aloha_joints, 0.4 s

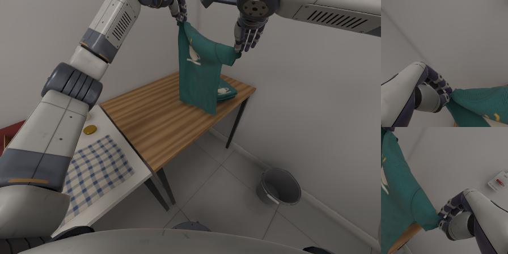R joints 125 31 -96 101 63 -88 82, 612 -118 375, 35 -9 -93, 90 -22 37, 0, tips 17 44 122, 22 58 126, 4 54 124, -13 51 122, -28 53 109. L joints 93 19 -51 58 59 -51 9, 802 85 424, 55 -26 -79, -72 34 -61, 0, tips 15 -45 122, 23 -54 126, 3 -54 125, -13 -48 122, -28 -50 109. Torso joints 625. Base. Head 4 48. Camera 129 6 515, 67 5 -74, 7 -100 0
[1.632, 0.327, -0.898, 1.015, 1.029, -0.891, 0.159, 0.00, 0.015, -0.045, 0.122, 0.023, -0.054, 0.126, 0.003, -0.054, 0.125, -0.013, -0.048, 0.122, -0.028, -0.050, 0.109, 2.175, 0.546, -1.681, 1.764, 1.104, -1.533, 1.424, 0.00, 0.017, 0.044, 0.122, 0.022, 0.058, 0.126, 0.004, 0.054, 0.124, -0.013, 0.051, 0.122, -0.028, 0.053, 0.109, 0.625, 0.000, 0.000, 0.000, 0.069, 0.839]

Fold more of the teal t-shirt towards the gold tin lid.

[1.667, 0.150, -0.871, 0.743, 1.077, -0.730, -0.008, 0.00, 0.018, -0.064, 0.113, 0.020, -0.040, 0.120, 0.005, -0.048, 0.122, -0.013, -0.048, 0.122, -0.028, -0.051, 0.109, 2.194, 0.556, -1.703, 1.737, 1.102, -1.563, 1.428, 0.00, 0.018, 0.063, 0.113, 0.020, 0.043, 0.120, 0.004, 0.049, 0.122, -0.013, 0.051, 0.122, -0.028, 0.053, 0.109, 0.625, 0.000, 0.000, 0.000, 0.069, 0.839]
